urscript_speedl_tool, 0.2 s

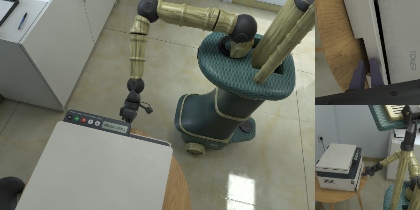R -70 946 355, -16 64 -75, -14 -77 -62, 12. Camera 992, 7 88 47, 100 -7 0

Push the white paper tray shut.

speedl(in_tool([0.000, 0.028, 0.041, 0.00, 0.00, 0.00]), a=5)
rq_move(226)
